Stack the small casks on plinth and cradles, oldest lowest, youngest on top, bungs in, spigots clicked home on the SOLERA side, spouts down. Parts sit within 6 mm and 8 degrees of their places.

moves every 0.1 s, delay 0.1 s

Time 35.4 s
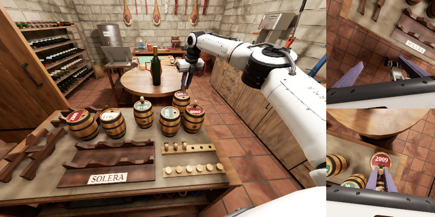C539 R533586399495598520597500523020e565528317 L388579253500600500577500564128e370538185 E481539

R500509500
R501517500
R501519500
R501516500
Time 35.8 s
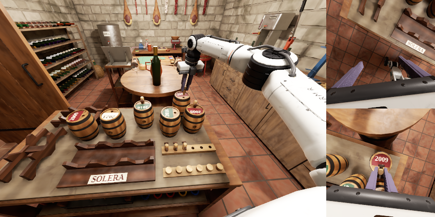C539 R534590400495598520597500523020e567529317 L388580253500600500577500564128e370538185 E481539

R500513500
R500512500
R500511500
R500510500
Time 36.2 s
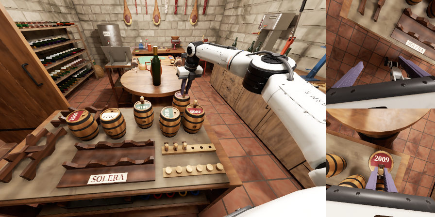C539 R534596399495598520597500523020e568532318 L388580253500600500577500564128e370538185 E481539

hold
hold
R501503501
hold
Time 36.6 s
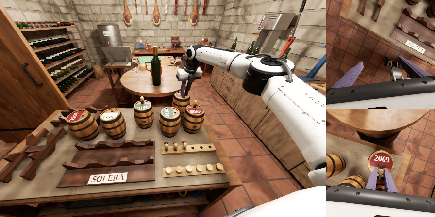C539 R534598400495598520597500523020e568533318 L388580253500600500577500564128e370538185 E481539

hold
R500506501
R500509501
R500512502e498501500
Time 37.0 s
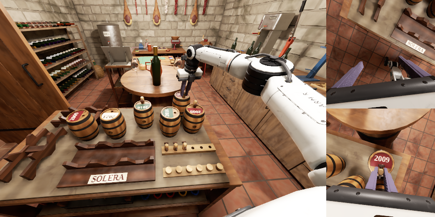C539 R534598400495598520597500523020e568533318 L388580253500600500577500564128e370538185 E481539

R500514502
R500515502
R501513502
R501509502
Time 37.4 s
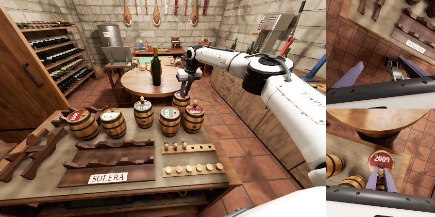C539 R534598400495598520597500523020e568533319 L388580253500600500577500564128e370538186 E481539

R501504501
R501500501
R501498500
R500497500
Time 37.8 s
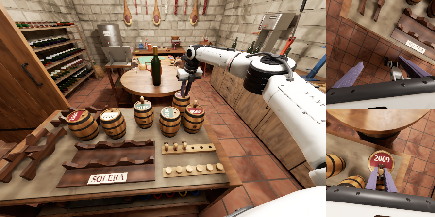C539 R534598399495598520597500523020e568532318 L388579253500600500577500564128e370538185 E481539

hold
hold
R500498500500500500516
hold
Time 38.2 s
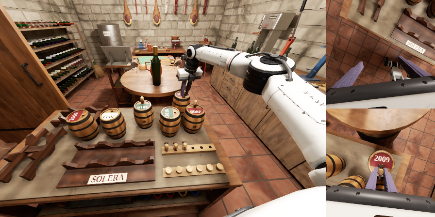C539 R534598399495598520597500523020e568532318 L388579253500600500577500564128e370538184 E481539

hold
R500498499
hold
hold
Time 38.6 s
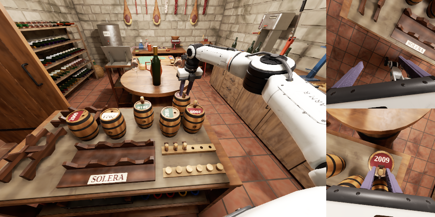C539 R534597400495598520597500523036e568532318 L388579253500600500577500564128e370538185 E481539

R500500500
R500493500
R500483500
R499471497
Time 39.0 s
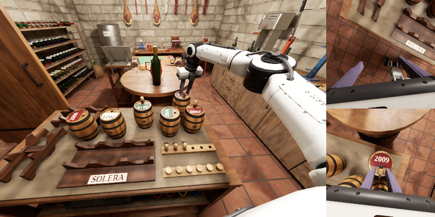C539 R534595399495598520597500523036e568532318 L388580253500600500577500564128e370538185 E481539

R497466492
R493479479499500499500
R490497464498499499500
R488507455497498499500
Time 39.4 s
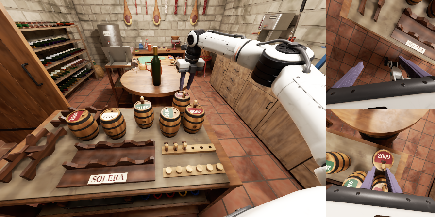C539 R531585393496598519597499523036e571526316 L388580253500600500577500564128e370538185 E481539

R486510448496498499500
R483512442495498499500
R482513439494498499500
R482514440494498499500
